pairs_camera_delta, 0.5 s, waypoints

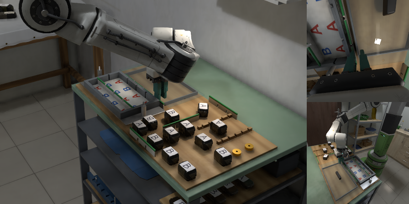R 26 -25 1635, -1 86 52, 83 -28 48, 16. Base. Camera 871, 1 -86 -52

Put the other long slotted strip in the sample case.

position x=+18 y=+16 z=-23 rotation rx=-0.6 ry=+0.2 rz=-0.1 | base forward=+0 left=+1 turn_left=+0.0
